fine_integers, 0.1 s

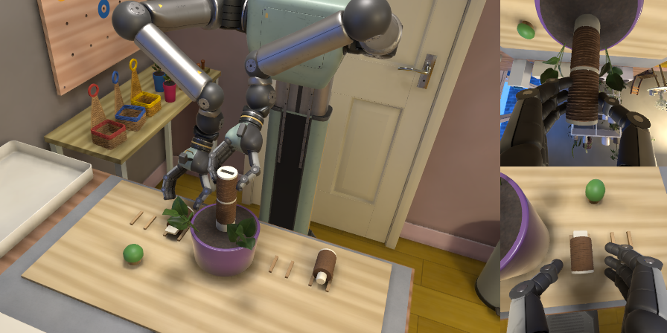R 538 -155 93, 57 -7 -82, -2 -100 7, 65, tips 0 -42 145, 23 41 146, 0 41 147, -23 41 147. L 599 3 255, 81 -1 -59, 1 100 0, 41, tips 0 29 144, 23 -25 145, 0 -30 146, -23 -27 146. Base. Camera 1365 311 901, -77 -26 -59, -36 93 6
53760,-15507,9279,29259,50,9161,6523,0,-4209,14476,2303,4053,14605,0,4085,14667,-2303,4105,14673,59922,333,25491,137,22034,-14,4108,0,2895,14414,2303,-2503,14518,0,-2983,14626,-2303,-2739,14606,0,0,0

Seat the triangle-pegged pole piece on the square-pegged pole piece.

53758,-15486,9281,29256,57,9147,6494,0,-4193,14482,2303,4087,14607,0,4066,14671,-2303,4084,14676,59895,404,25047,145,22031,-9,2625,0,672,13704,2303,-1440,14183,0,-1378,14231,-2303,-1463,14301,-10,11,2
